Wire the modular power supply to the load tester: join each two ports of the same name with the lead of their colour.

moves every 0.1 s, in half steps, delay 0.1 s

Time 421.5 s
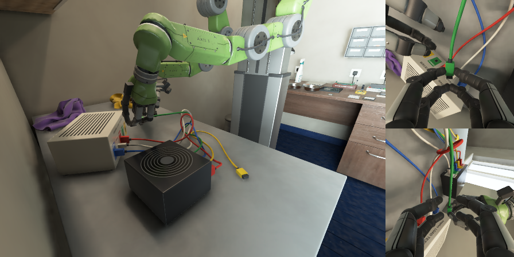C524 R462546397521541412533412467024t518480647i518520647m482520647r482480647e511514497 L453548377459588526562547437011t518513646i518486646m482495645r482505645e543496403

hold
L502498500
hold
hold
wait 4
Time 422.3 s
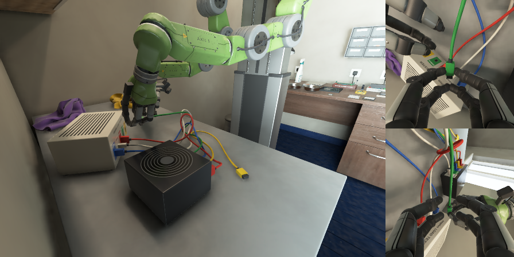C524 R462546397521541412533412467024t518480647i518520647m482520647r482480647e511514497 L453548376459588526562547437011t518513647i518486646m482495645r482505645e543496403

R507506487498504496500e497490494 Le498486498
R509514473497506494500
R510518463498504496500
R510518463498502498500
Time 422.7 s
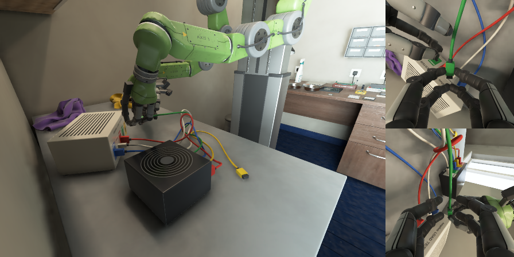C524 R463548393520540411530411467024t518480647i518520647m482520647r482480647e511513496 L453548376459588526562547437011t518513647i518486646m482495645r482505645e543494403

R509512469
R508508479500502500500
hold
L502498502
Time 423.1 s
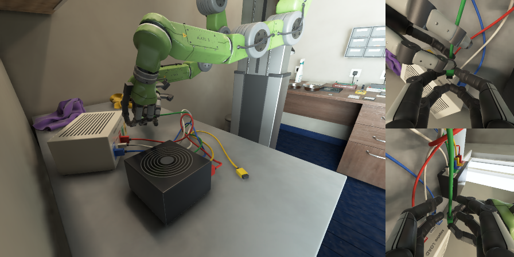C524 R464551386520539410529410467024t518480647i518520647m482520647r482480647e509514494 L453548376459588526562547437011t518513647i518486646m482495645r482505645e543494403

hold
hold
hold
hold
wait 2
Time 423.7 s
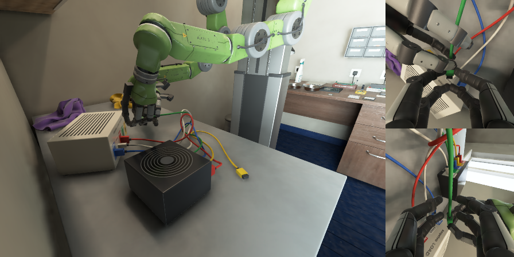C524 R464551387519539410529410467024t518480647i518520647m482520647r482480647e509514494 L453548376459588526562547437011t518513647i518486646m482495645r482505645e543494403

Rt500512500i500490500m500488498r500512498
Rm500482493r500518493
Ri500490500m500482493r500518493
Rm500483492r500517492
Rm500483491r500517491
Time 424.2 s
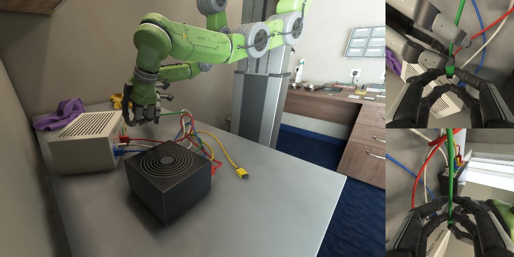C524 R464551387519539410529410467004t518491647i518511647m482509644r482491644e509514494 L453548376459588526562547437011t518513647i518486646m482495645r482505645e543494403

hold
Rm500484491
hold
Rr500516492
Rm500484492
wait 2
Lt500491496i500511496m500510495r500490495
Lt500501500i500501500m500501500r500499500
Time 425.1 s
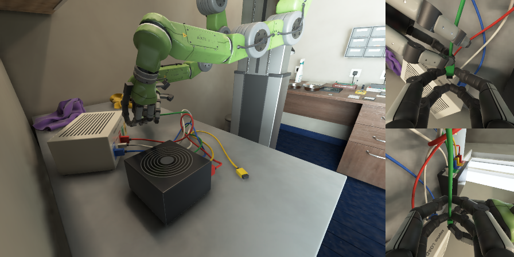C524 R464551387519539410529410467001t518492647i518508647m482509643r482491643e509514494 L453548376459588526562547437011t518513647i518486646m482495646r482505645e543494403

Li500499500m500499500r500501500
Lt500502500i500499500m500499500r500501500
Li500499499m500498499r500502499
Lt500502500i500498500r500502500
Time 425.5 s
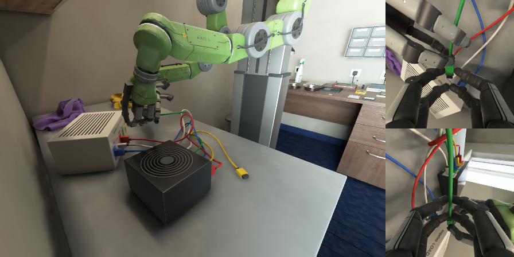C524 R464551387519539410529410467001t518492647i518508647m482509643r482491643e509514494 L453548376459588526562547437016t518516647i518484647m482493646r482508646e543494403

Lt500508500i500491500m500487500r500512500
Lt500507500m500487501r500513501
Lt500504500i500495500m500489501
Li500499500
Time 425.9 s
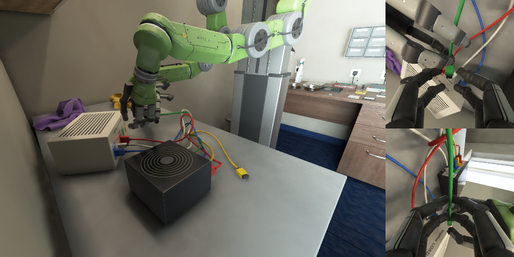C524 R464551387519539410529410467001t518492647i518508647m482509643r482491643e509514494 L453548376459588526562547437030t518523647i518477646m482482646r482518646e543494403

L506490499i500502500
L511478495498502500500r500501500
L513462491494508505500m500499500
L508450485491516511500
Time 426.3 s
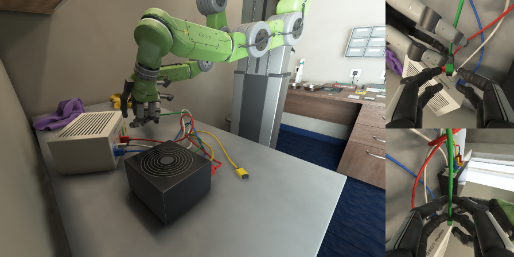C524 R464551387519539410529410467001t518492647i518508647m482509643r482491643e509514494 L454545375459588525561547436029t518523647i518478646m482479646r482521646e544494403

L489454487484528520500
L461476490477538527500
R500500502502502502500 L439494495471544531500
R498504504509506505500 L431502497467546532500
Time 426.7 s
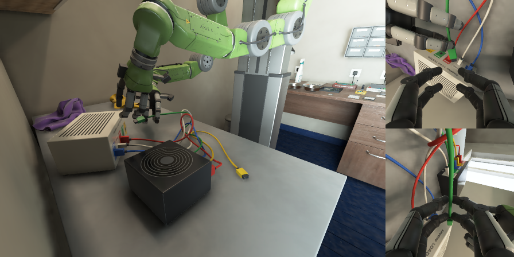C524 R464551387519539410529410467001t518492647i518508647m482509643r482491643e509514494 L449538373451584524537545419029t518523647i518478646m482478646r482522646e544493402

R499506508519510510500 L432504499463546532500
R499508510528514515500 L434502499462544534500
R501510512534518518500 L437502499463540532500
R500512514540520520500 L443504498465534528500
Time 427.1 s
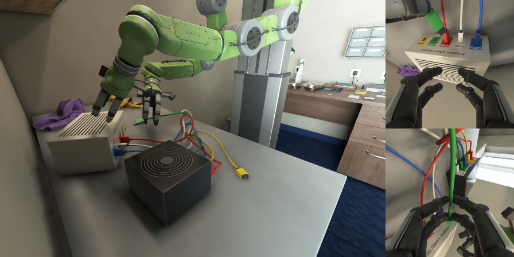C524 R463553388508554416533419451001t518492647i518508647m482509643r482491643e512513495 L434539372440577521498525403029t518523647i518478646m482478646r482522646e538493400

R498514514543522521500 L454510499468528524500
R495514513543522521500 L466520500476522519500
R495516513543522521500 L480524498483514514500
R495516513545522523500 L492524501491508507500
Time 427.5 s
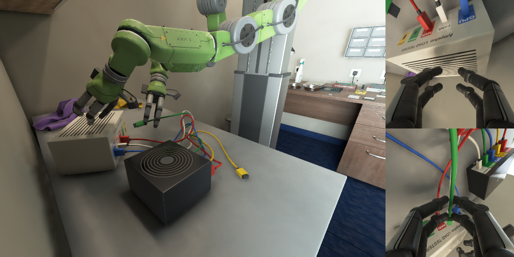C524 R462557392487576437534443425001t518492647i518508647m482509643r482491643e515509495 L424542371433572519476504403029t518523647i518478646m482478646r482522646e533491399

R495516513545522523500 L500522502494502503500
R495516513545522521500 L504516502
R495518513542522520500 L504516502
R491520511538520518500 L504524502500500500500
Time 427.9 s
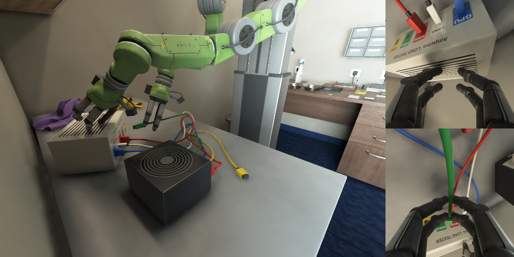C524 R460561395465588467527476407001t518492647i518508647m482509643r482491643e514505487 L423545371431570518474499403029t518522647i518478646m482478646r482522646e532492399

R485526506532516515500 L504526502i500500501
R476532501523510510500 Lt501500500
R474532497515506504500
R479526496 Lt501500500
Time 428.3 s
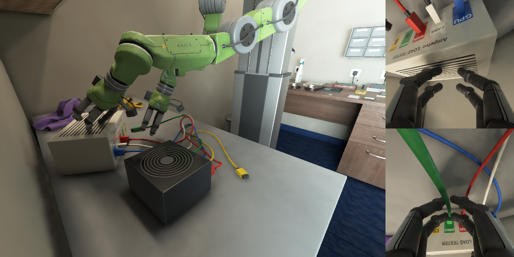C524 R456567397455589490518498402001t518492647i518508647m482509643r482491643e511503476 L423545371431570518474499403029t518522647i518477646m482478646r482522646e532491399

R488516497502502502500 Li500501502
R494508501
R498502500
Li500502502
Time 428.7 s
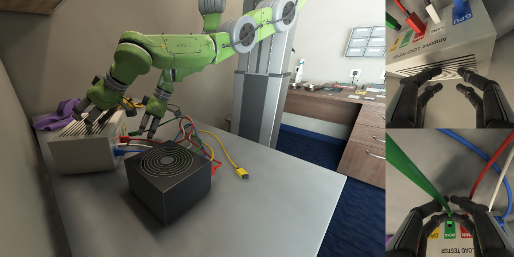C524 R454570397454588492517500401001t518492647i518508647m482509643r482491643e510504473 L423545371431570518474500403029t518522646i518477646m482478646r482522646e532491399

hold
hold
L504528504
R496502498
R496502496 Li500502502
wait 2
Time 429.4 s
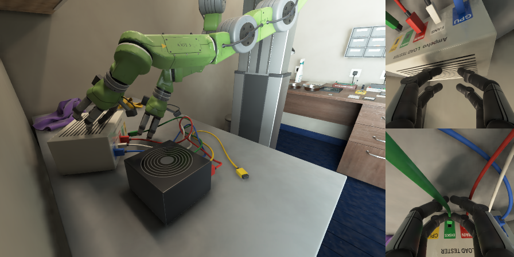C524 R453570396454588492517500401001t518492647i518508647m482509643r482491643e510504472 L423545371431570518474500403029t518522646i518478646m482478646r482522646e531491399

hold
hold
R498502502503498506500
R496504502505496510500
R496506502507496513500
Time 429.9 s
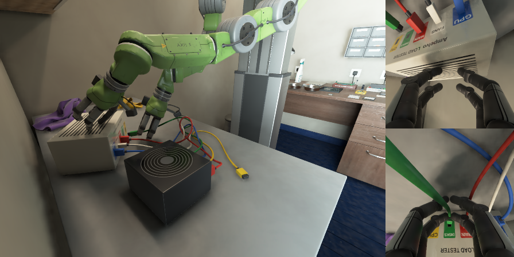C524 R453570397451587492518501402001t518492647i518508647m482509643r482491643e510504472 L423545371431570519474500403028t519522647i518478647m482478646r482522646e531491399

R496506502507496513500
R498506502505496511500
R498504502505498510500
hold
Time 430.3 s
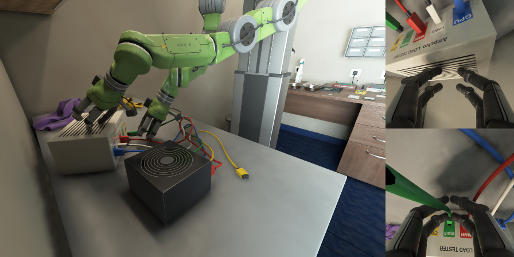C524 R452571397444583495520507402001t518492647i518508647m482509643r482491643e511505472 L423545371431570519474500403028t519522647i518478647m482478646r482522646e531491399

hold
R498502500
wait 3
R496502498500498500500
R492502499500496502500
R490502501
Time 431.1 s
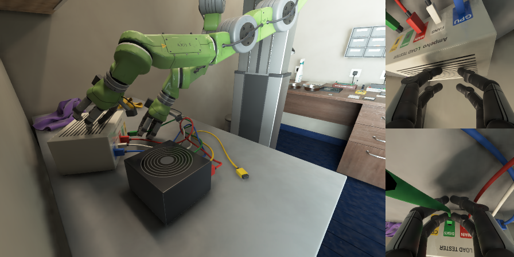C524 R452571397443582495521509403001t518492647i518508647m482509643r482491643e511505472 L423545371431570519474500403028t519522647i518478647m482478646r482522646e531491399

R490502501500498502500
R492502499500498502500
R492502497
R492500497 Li500501501
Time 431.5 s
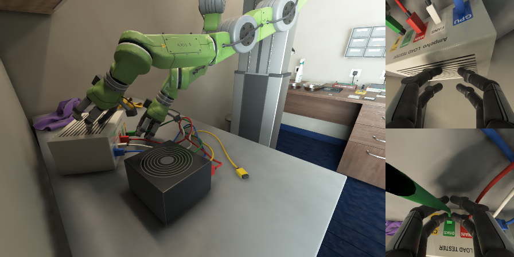C524 R451571397442581494522509403001t518492647i518508647m482509643r482491643e511506472 L423545371431570519474500403028t519522647i518478647m482478646r482522646e531491399

R492500499
R492502499
R492502499
R490500499 L504528504t500501501i500502501
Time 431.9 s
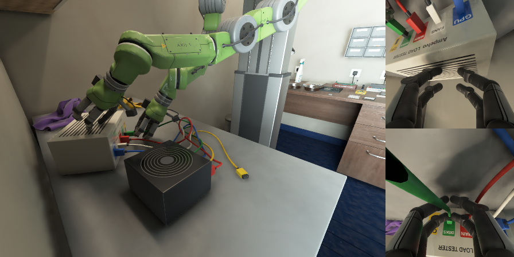C524 R449571397442581494522509403001t518492647i518508647m482509643r482491643e511506471 L423545371431570518474500403028t519522646i518478647m482478646r482522646e531491399

R490498497 L506528503
R488498497
R488498497 L508528503
R486498498
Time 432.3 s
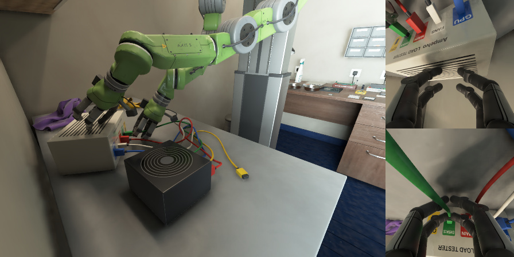C524 R448571397442581494522509403001t518492647i518508647m482509643r482491643e510505471 L423545371431570518475500403028t518522647i518478647m482478646r482522646e532491399

R483496496 L510528503
R483498496
R481498496 Lt500500499
hold
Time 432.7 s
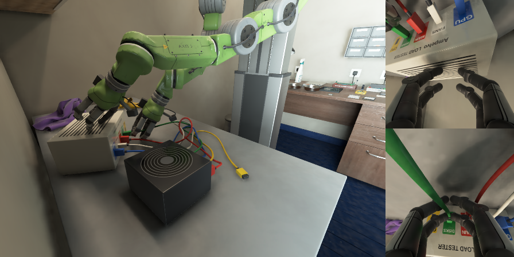C524 R447571396442581494522509403001t518492647i518508647m482509643r482491643e509505470 L424545371430569518475500403028t518523647i518479647m482478646r482522646e532492399

hold
Li500499500
hold
hold
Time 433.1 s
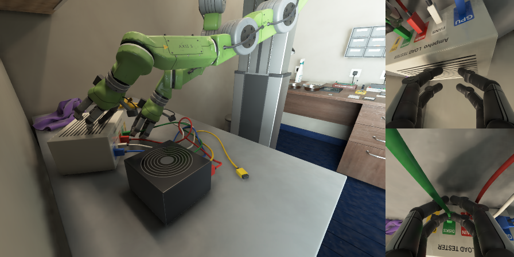C524 R446571396442581494523509403001t518492647i518508647m482509643r482491643e509505470 L424545371430569518475500403028t518523646i518479646m482478646r482522646e532492399

R492500499 L506528501i500499501
R496502498 L504528502
R498504498 L504526502
R500504500 L502526502t500500501i500499502
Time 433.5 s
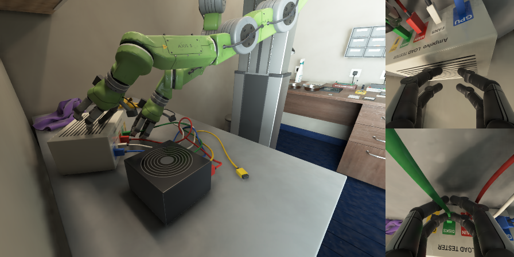C524 R446571396442581494522509403001t518492647i518508647m482508643r482490643e509505470 L423545371430569518475500403028t518522646i518478646m482478646r482522646e532491399

hold
hold
hold
Li500501502
Rt500495500i500505500m500506504r500496503
